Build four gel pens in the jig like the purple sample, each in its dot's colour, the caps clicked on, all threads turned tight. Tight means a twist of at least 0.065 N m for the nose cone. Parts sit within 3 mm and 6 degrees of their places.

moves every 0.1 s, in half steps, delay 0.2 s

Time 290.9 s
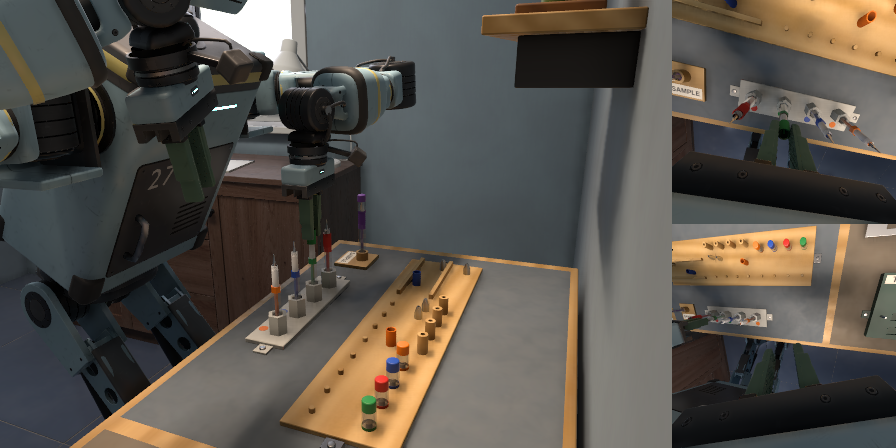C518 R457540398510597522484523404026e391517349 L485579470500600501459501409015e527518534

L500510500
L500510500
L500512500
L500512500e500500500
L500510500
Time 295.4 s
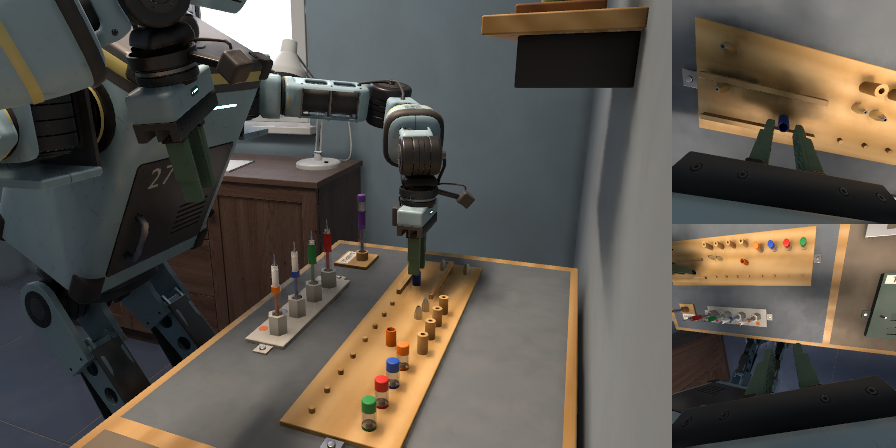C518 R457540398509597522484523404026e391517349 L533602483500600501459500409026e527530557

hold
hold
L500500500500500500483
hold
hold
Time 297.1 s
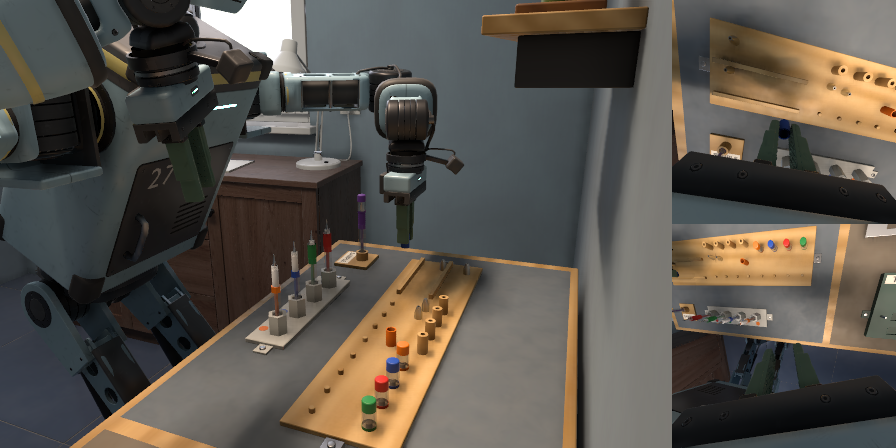C518 R457540398509597522484523404026e391517349 L525583479500600500459500409015e528521555

L422448461e497468445
L419456460e494470440
L417464459
L416472458
L412480455
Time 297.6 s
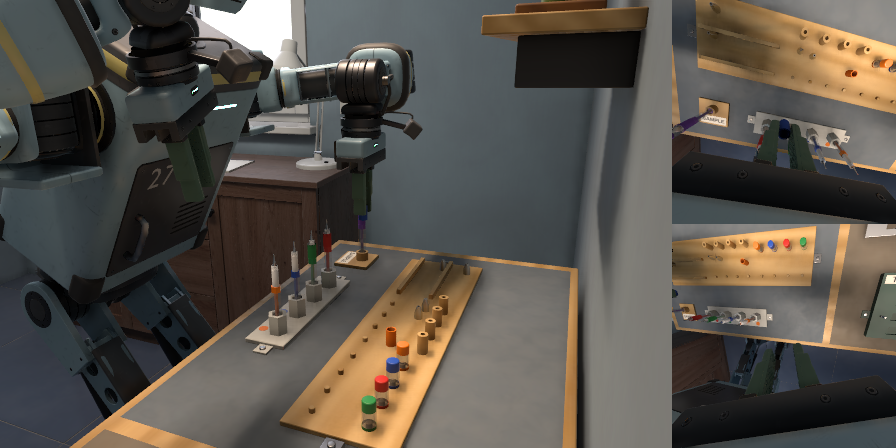C518 R457540398510597522484523404026e391517349 L505567468500600501459501409015e527511542

L416496458
L422512461
L448534473
L472548484
L489546493e497518488
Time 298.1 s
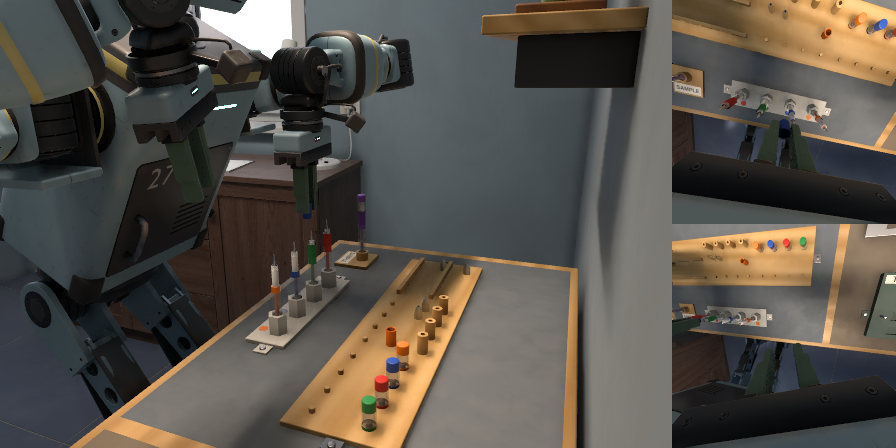C518 R457540398509597522484523404026e391517349 L482564457500600501459501409015e523508522

L497538499
L500522500
hold
hold
hold
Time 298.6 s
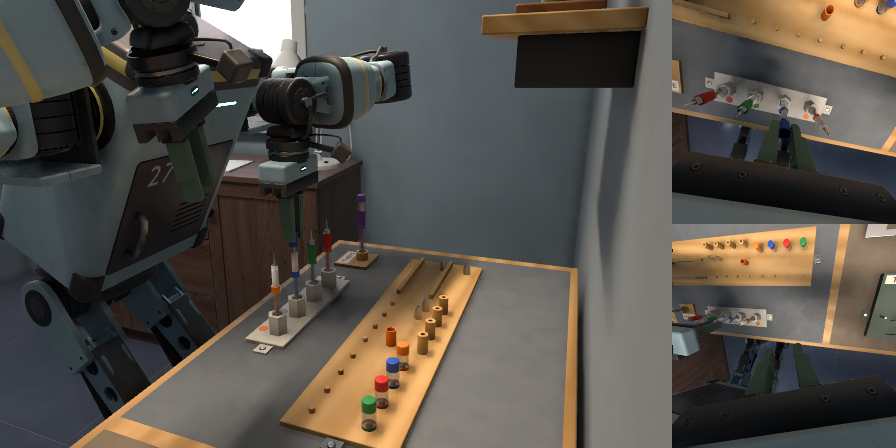C518 R457540398510597522484523404026e391517349 L478575455500600501459501409015e522513518

L501500502
L501504502
L500510500
L500512500
L500512500
L500510500
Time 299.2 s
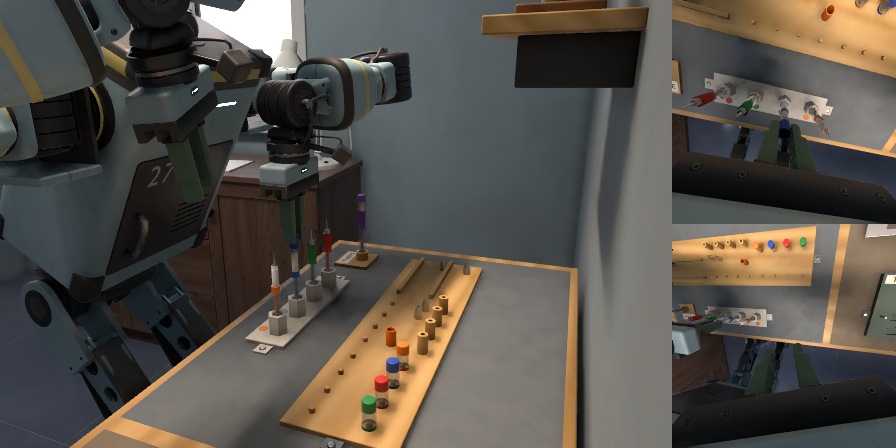C518 R457540398510597522484523404026e391517349 L478575455500600501459501409015e522514518

L500510500
L500512500
L500512500
L500510500
L500510500
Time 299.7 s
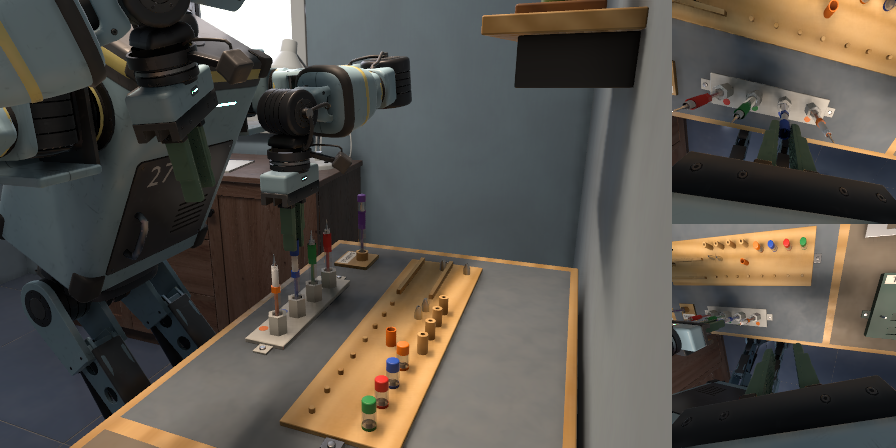C518 R457540398510597522484523404026e391517349 L478579455500600501459501409015e522516518

L500512500
L500512500
L500512500
L499510498
L499510498
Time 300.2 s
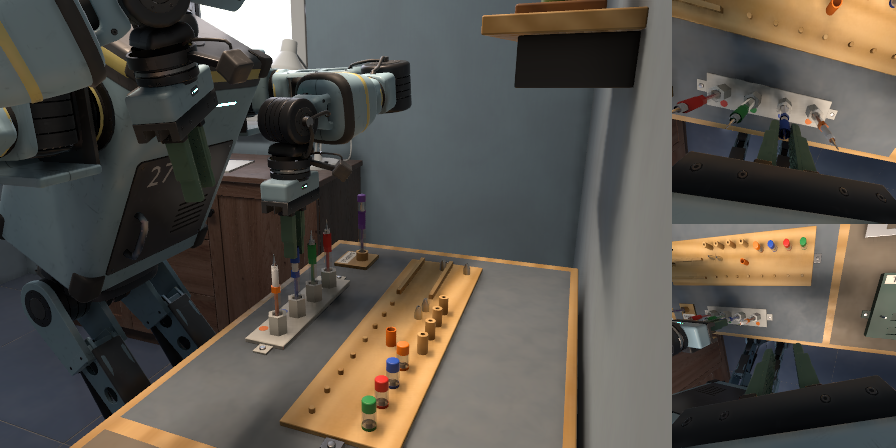C518 R457540398510597522484523404026e391517349 L478582455500600501459501409015e522518517

L500510500
L500512500
L500510500
L498506501
hold
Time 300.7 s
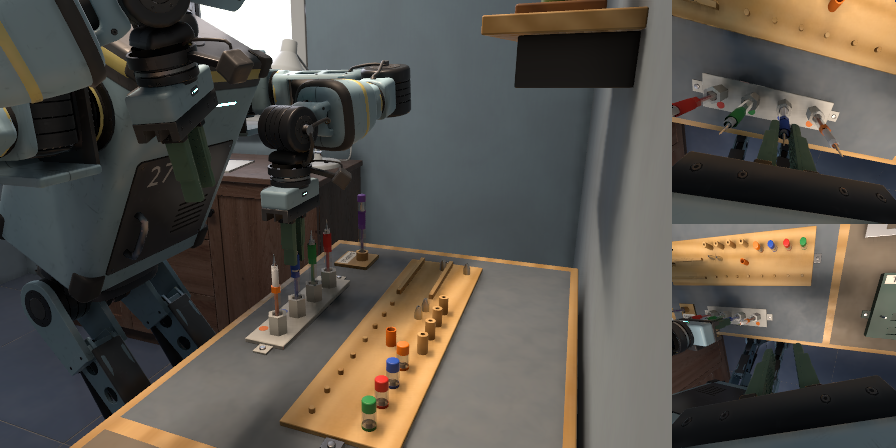C518 R457540398510597522484523404026e391517349 L478585455500600501459501409015e522520517

hold
hold
L500502500500500500511
hold
hold
hold
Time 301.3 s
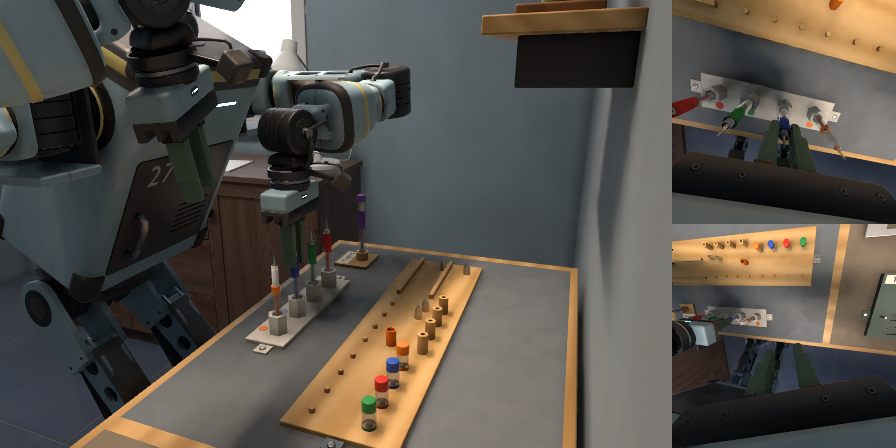C518 R457540398510597522484523404026e391517349 L478585455500600501459501409015e522520517

hold
hold
hold
L500478500
L502456499
L502442499
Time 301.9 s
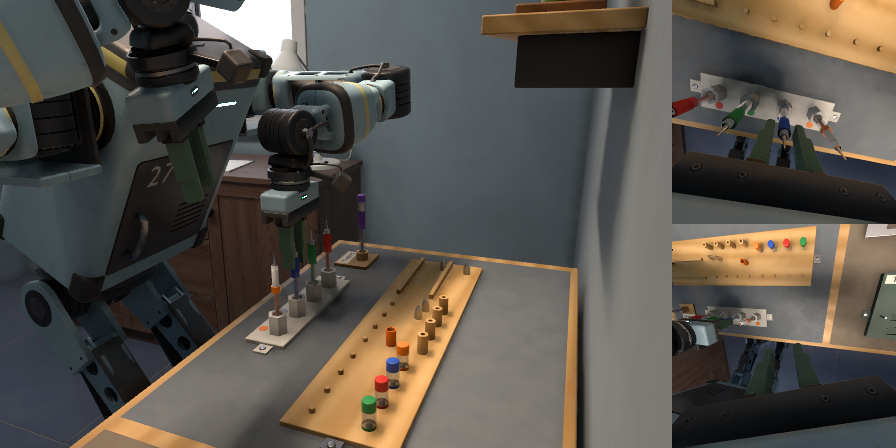C518 R457540398509597522484523404026e391517349 L478585455500600501459501409026e522520517

L507440496e499462503
L525454483e499468503
L547476466
L569496451
L580516442
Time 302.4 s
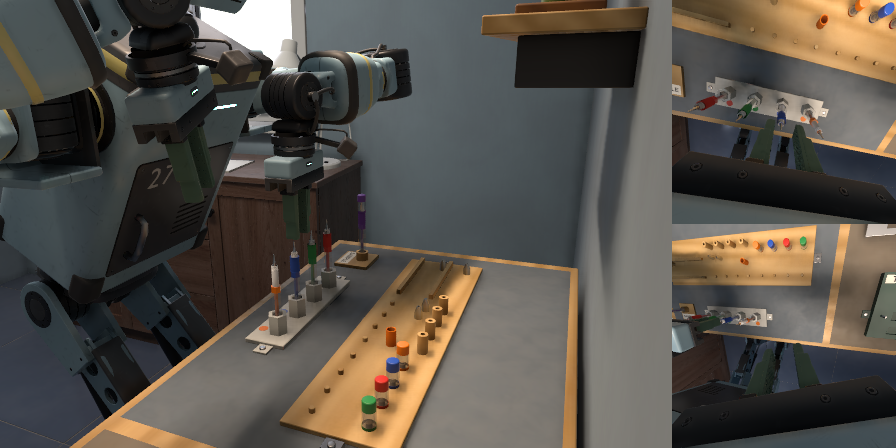C518 R456540398509597522484523404026e391517349 L482572452500600500459500409026e522512518

L582530438
L580540442
L576552444e486528469
L569562448
L558572457
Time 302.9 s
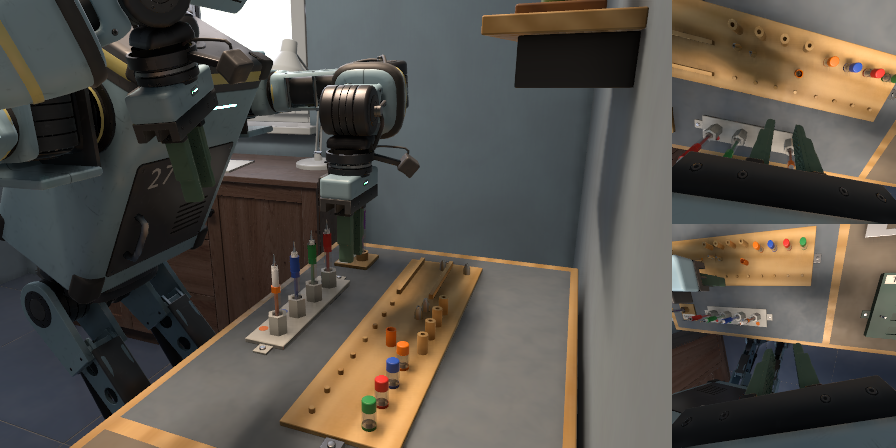C518 R457540398509597522484523404026e391517349 L503578437499600501459501409026e520517512

L544576468
L526566482
L511548491
L502524496
L499508498
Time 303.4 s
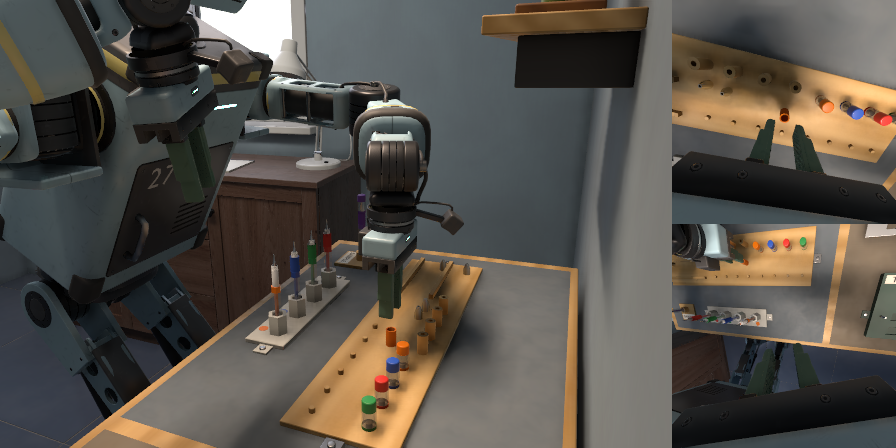C518 R457540398509597522484523404026e391517349 L515596428499600501459501409026e515528504

hold
hold
L500512500
L500522500
L500528500
L500528500e497508499
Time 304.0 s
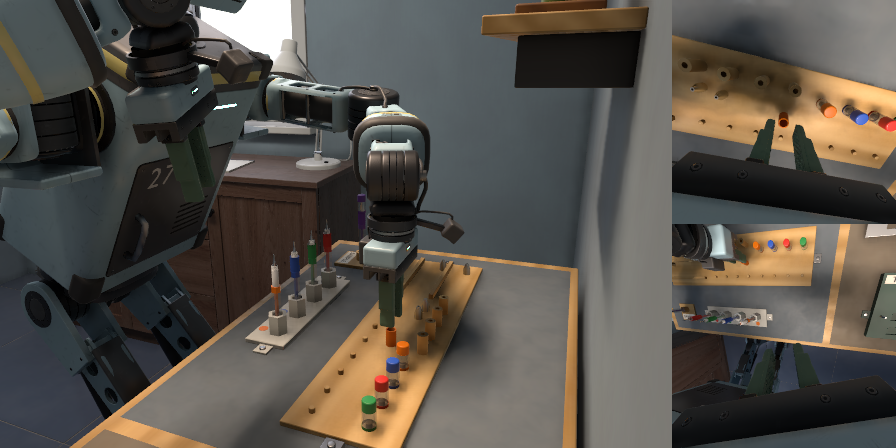C518 R457540398510597522484523404026e391517349 L515599427500600500459500409026e515530503

L500522500
L500514500
hold
hold
L500500500500500500483
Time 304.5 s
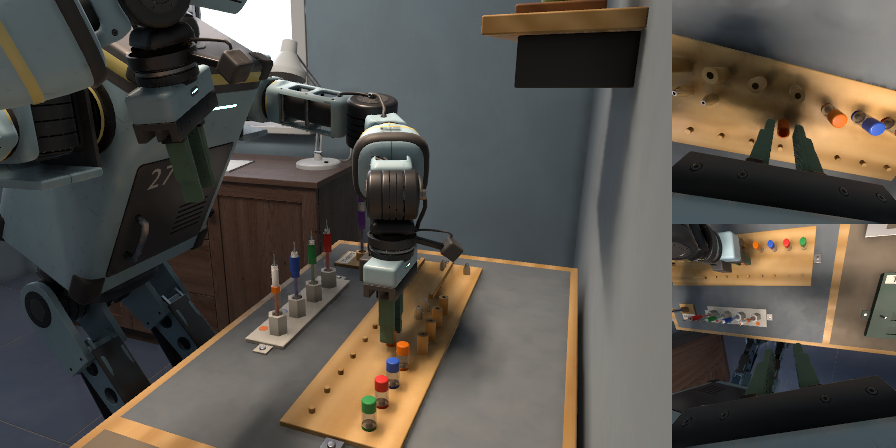C518 R457540398509597522484523404026e391517349 L515605427500600501459500409026e514533502

hold
hold
hold
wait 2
L500480500500500500504
L498456501
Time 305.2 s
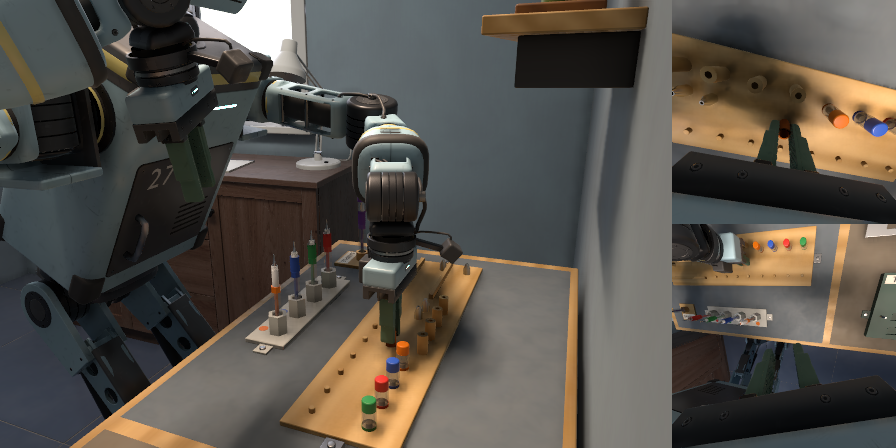C518 R457540398510597522484523404026e391517349 L515605427500600501459500409015e514533502

L490434503
L478420506
L466410509e510446513
L456412513e508446514
L444416515e506450513
